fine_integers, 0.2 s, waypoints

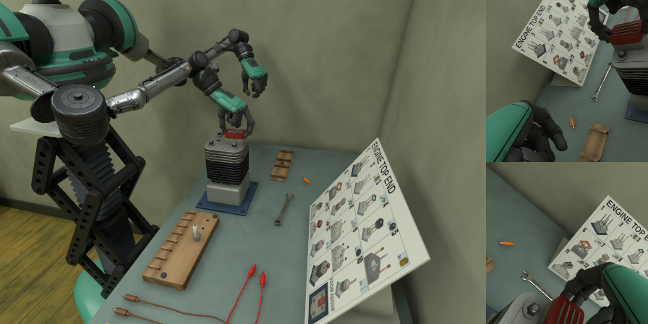R 501 70 243, 1 -2 -100, 100 2 1, 52, tips 15 13 124, 24 80 125, 6 80 125, -10 42 56, -22 42 51. L 489 310 279, -1 2 -100, -77 64 2, 10, tips 18 -29 106, 18 -64 108, 7 -44 74, -10 -40 66, -21 -39 59. Base. Camera 747 -676 582, -25 83 -49, 96 28 -1
50060,7048,24288,21793,22342,-47,5195,1457,1337,12437,2374,8036,12512,594,8028,12467,-1003,4240,5607,-2183,4152,5095,48906,31031,27862,-13331,28429,316,975,1764,-2921,10641,1750,-6437,10804,651,-4355,7383,-1000,-4003,6580,-2149,-3889,5933,0,0,0

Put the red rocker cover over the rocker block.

49991,6940,23028,21810,22361,-136,3696,1713,4270,11827,2282,6683,12350,557,6510,12114,-1057,4191,5665,-2063,3975,5233,49066,31055,27787,-13477,28368,333,998,1760,-2863,10641,1729,-6424,10793,647,-4356,7395,-1005,-4011,6580,-2128,-3886,5931,-2,-34,-11
